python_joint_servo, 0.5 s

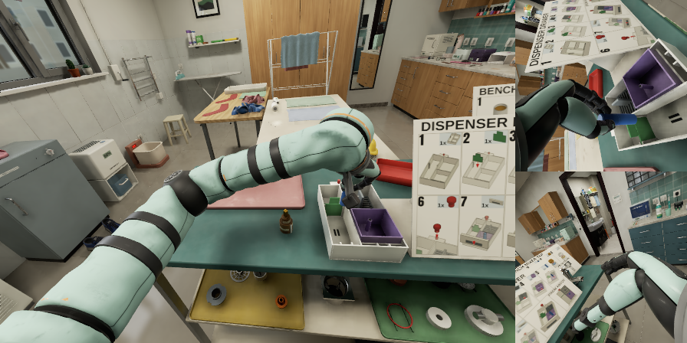R joints -33 54 100 141 -118 86 -105, 297 -469 292, 84 39 -38, 42 -91 -1, 81, tips 13 -10 103, 18 89 104, 3 90 105. L joints 92 38 -50 98 83 -102 46, 599 20 141, 33 28 -90, -65 76 0, 10, tips 13 -28 104, 20 -48 105, 5 -52 105. Torso joints 156. Base. Head 25 21. Camera 208 38 436, 73 40 -55, 42 -90 -11
right.servo_j([-0.575, 0.941, 1.751, 2.452, -2.057, 1.495, -1.834])
right.gripper.move(0.081)
right.move_thumb(0.013, -0.010, 0.103)
right.move_index(0.018, 0.089, 0.104)
right.move_middle(0.003, 0.090, 0.105)
left.servo_j([1.612, 0.666, -0.873, 1.717, 1.448, -1.781, 0.799])
left.gripper.move(0.010)
left.move_thumb(0.013, -0.028, 0.104)
left.move_index(0.020, -0.048, 0.105)
left.move_middle(0.005, -0.052, 0.105)
torso.move(0.156)
base.move(0.000, 0.000, 0.000)
head.move(0.444, 0.369)

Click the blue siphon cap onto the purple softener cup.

right.servo_j([-0.574, 0.942, 1.751, 2.455, -2.058, 1.496, -1.832])
left.servo_j([1.638, 0.501, -0.923, 1.597, 1.352, -1.723, 0.785])
left.gripper.move(0.000)
left.move_thumb(0.013, -0.037, 0.101)
left.move_index(0.019, -0.045, 0.104)
left.move_middle(0.005, -0.047, 0.103)
head.move(0.441, 0.369)
